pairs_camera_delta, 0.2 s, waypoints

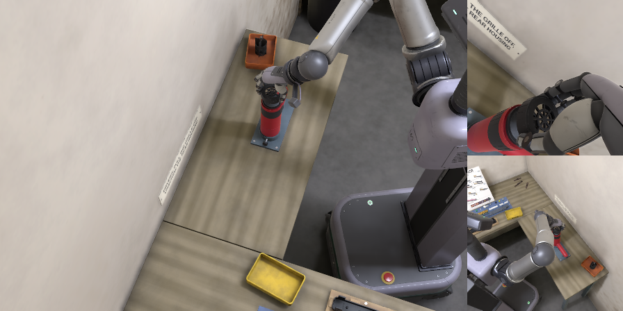R 100 -161 1517, 2 47 88, -86 -43 25, 49, tips 13 11 105, 18 72 107, 3 73 106, -11 70 102. Camera 1480, -3 -47 -88

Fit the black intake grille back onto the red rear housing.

position x=+2 y=+8 z=+9 rotation rx=+4.4 ry=+2.3 rz=-1.3 grip=-15 thumb thumb_x=-1 thumb_y=+32 thumb_z=-9 index index_x=+0 index_y=-10 index_z=+0 middle middle_x=+1 middle_y=-20 middle_z=-4 ring ring_x=+0 ring_y=-4 ring_z=-1
